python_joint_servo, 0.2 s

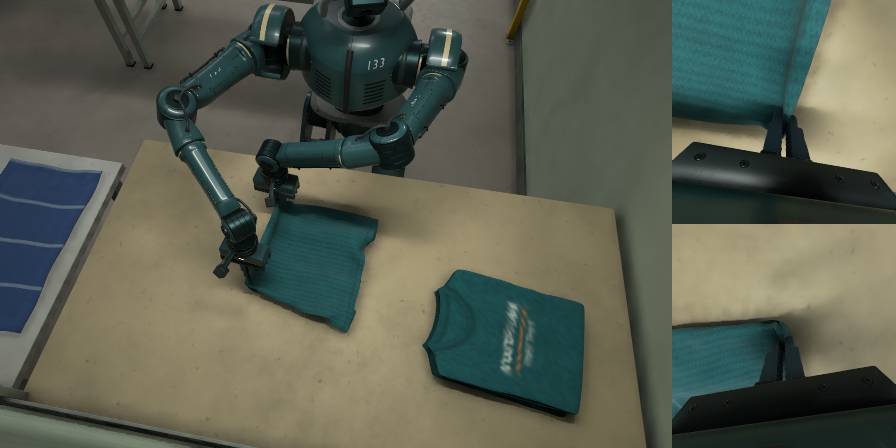R joints 96 28 -114 77 -86 66 53, 568 -163 858, 13 0 -99, -7 -100 -1, 6. L joints 99 -14 -112 84 -81 68 91, 351 -143 857, 4 1 -100, -7 -100 -1, 7. Torso joints 364. Base. Camera 953 138 1934, -47 -9 -88, -21 98 1
right.servo_j([1.674, 0.482, -1.988, 1.350, -1.499, 1.149, 0.931])
right.gripper.move(0.006)
left.servo_j([1.723, -0.251, -1.954, 1.463, -1.406, 1.187, 1.587])
left.gripper.move(0.007)
torso.move(0.364)
base.move(0.000, 0.000, 0.000)

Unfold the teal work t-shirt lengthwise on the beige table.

right.servo_j([1.653, 0.529, -1.995, 1.364, -1.517, 1.116, 0.906])
right.gripper.move(0.000)
left.servo_j([1.689, -0.324, -1.971, 1.373, -1.412, 1.192, 1.577])
left.gripper.move(0.000)
torso.move(0.365)
